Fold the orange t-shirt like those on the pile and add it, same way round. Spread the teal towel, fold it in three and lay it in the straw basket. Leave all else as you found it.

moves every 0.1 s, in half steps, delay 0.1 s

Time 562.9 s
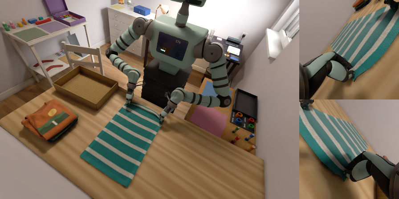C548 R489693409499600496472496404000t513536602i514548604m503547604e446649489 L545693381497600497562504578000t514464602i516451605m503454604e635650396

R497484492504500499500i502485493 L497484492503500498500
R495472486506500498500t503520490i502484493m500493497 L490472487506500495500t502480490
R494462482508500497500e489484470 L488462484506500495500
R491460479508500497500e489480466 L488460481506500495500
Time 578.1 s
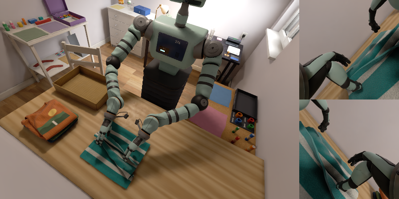C548 R462682334487593465468463413063t513502604i518577605m503577605e459634441 L498682316479593469552537577063t513498605i518423605m503423605e587637376

R501480502 L500480500
R501486502 L501486502
L501492502
hold
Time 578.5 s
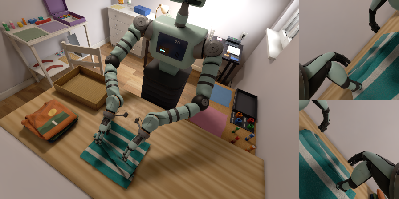C548 R462678334487593465468463413063t513502604i518577605m503577605e458633441 L497678315479593469552537577063t513498605i518423605m503423605e587636375

hold
hold
hold
R502496503
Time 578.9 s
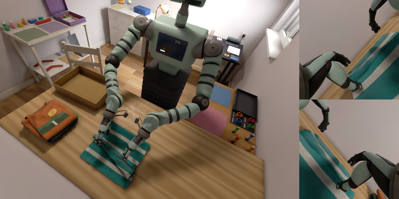C548 R462678334487593465468463413063t513502604i518577605m503577605e458633441 L497678315479593469552537577063t513498605i518423605m503423605e587636375

L501496504
R501496504
hold
hold
hold
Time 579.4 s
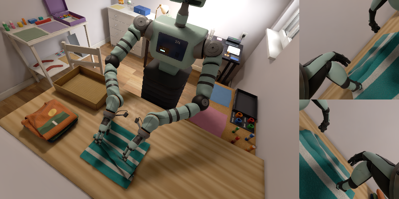C548 R462678334487593465468463413063t513502604i518577605m503577605e458633441 L497678315479593469552537577063t513498605i518423605m503423605e587636375

R504500512 L509500511
R507502522t500501500i500499500m500499500 L518502519
R511508530 L522508526t500495500i500503500m500502500
R513514533t500502500i500498500m500498500 L522514528t500498500i500502500e523514507
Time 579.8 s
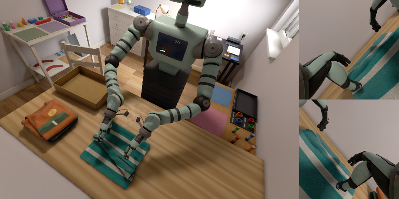C548 R463679337487593465468463413062t513502604i518577605m503577605e457634443 L500679318479593469552538577063t513498605i518423605m503423605e590637376

R513522533t500506500i500497500 L521520527t500495500i500504500e519514508
R511524527t500501500i500499500 L516524523t500501500i500501500m500501500e513516510
R506524518 L511526517t500501500e506514511
R504524512 L507526512i500499500e502512509
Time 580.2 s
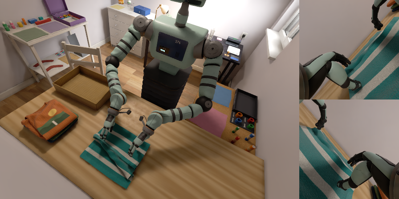C548 R465684343487593465468463413057t513505604i518574605m503575605e456639449 L504684323479593469552538577057t513495605i518426605m503425605e595641378

R505520509t500499500 L505520509
R505516506 L502514506
L501504504
hold
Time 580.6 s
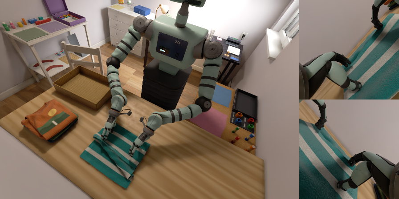C548 R466689344487593465468463413058t512504604i518575605m503575605e457641450 L504689324479593469552537577058t512496605i518426605m503425605e596643379

hold
hold
hold
R503498508t501499501 L505498506
R507498515 L508498514
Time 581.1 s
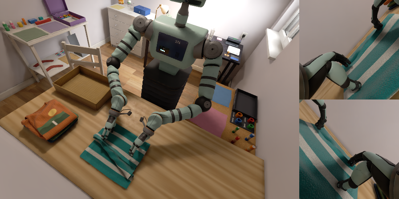C548 R466689344487593465468463413058t512504604i518575605m503575605e457641450 L504689325479593469552537577058t512495605i518426605m503425605e596643380

R512498521 L512498521
R515498526 L514498527t501502500
R515498529e492508519 L515498529
R513498530e493508521 L515498529
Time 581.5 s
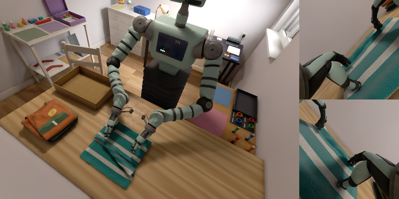C548 R468689349487593465468463413057t513505605i518575605m503575605e457643453 L507689329479593469552537577057t513495605i518426605m503425605e599645381

R515498529t500497499e496510521 L515498529t500503500
R515498529e496510521 L515498529
R515500529 L516498528
R516498528 L516498528
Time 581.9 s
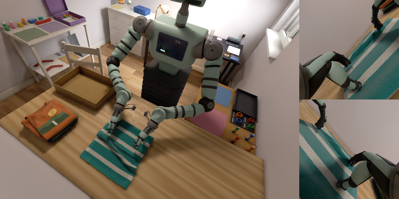C548 R472689356487593465468463413058t513504604i518575605m503575605e455646459 L511689336479593469552537577058t513496605i518426605m503425605e605649384

R516498528 L515498529
R515498529 L514498527
R515498529 L514498527t500502499
R514498527 L515498529e516506508
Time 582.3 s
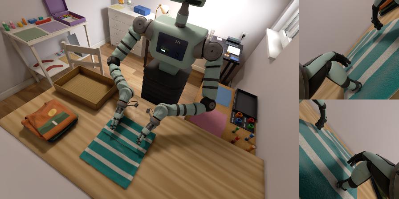C548 R475689361487593465468463413058t513504604i518575605m503575605e455648463 L513688341479593469552537577059t513496605i518426605m503425605e608651387

R514498527 L515500529e516504508
R514498527 L515498529
R514498525 L514498525
R513498523 L512498521
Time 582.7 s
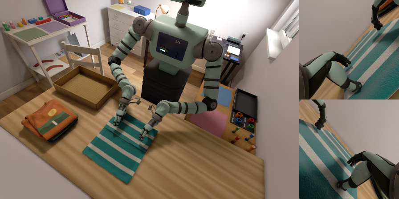C548 R478689367487593465468463413058t513504604i518575605m503575605e455651468 L517689348479593469552537577059t513496604i518426605m503425605e612652389

R509498518e496502508 L508498517
R506500511 L507498512t500501501
R504498505
R502498503t500497500
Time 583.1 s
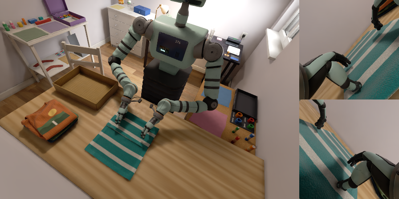C548 R480689370487593465468463413058t513504604i518575605m503575605e455652470 L518689351479593469552537577059t513496604i518426605m503425605e614654391

hold
hold
R502488506t500498500 L502488503
R503476508t500499500i500499500 L503476508t499500500i500501500m500502500
R501464504502500499500t500506500i500496500m500498500 L502464506502500499500t500498500i500503500m500501500
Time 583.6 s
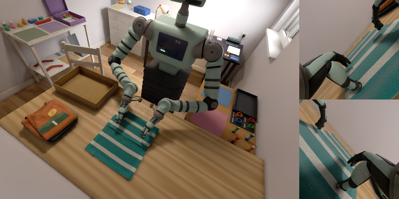C548 R480687371487593466468463413060t513502604i518575605m503575605e455652471 L519687351479593469552537577059t513497605i518426605m503425605e614654391

R498454501506500498500t500503500i500498500 L501456502506500495500t500490500i500507500m500504500
R493454498510500497500t500504500i500498500 L501454492509500493500t500497500i500503500e490480475
R487456493514500495500t501511500i500492500m500495500 L501456484514500492500t500497500i500503500m500505500e485474468
R482456486516500495500t500504500i500496500 L500458474515500491500i500502500m500501500e483472468
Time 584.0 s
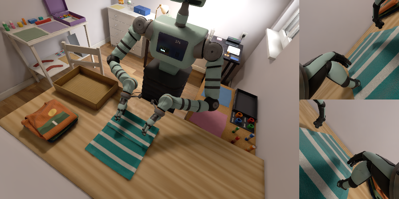C548 R478677370490596472467471410051t513508605i518571605m503573605e452648468 L519677349484596476554529579049t513492605i518430605m503429605e613650386

R476458483516500495500t500503500m500498500 L499460470514500489500t500492499i500507499m500502499e481470466
R474464482515500493500t500511498i500492499m500495499 L500464467513500490500t500498500i500503500m500504500
R474470482514500495500t500502500i500498500m500496500 L500468467511500494500t500497500i500502500m500505500
R477478487510500497500t500505500i500496500m500497500 L499476473509500495500t500495499i500504500
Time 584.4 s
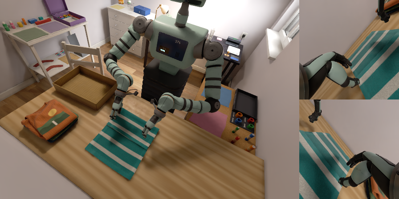C548 R473671367494598483466482408038t513516604i518564605m503568605e450643462 L519671343490598485555518581042t513488605i518435605m503432605e610645381

R485482491506500498500t500496501i500502501m500498501 L500484480505500496500t500499500i500500501
R492488496 L501490492i500499500
Ri500502500 L502494499
L501496502500500500500
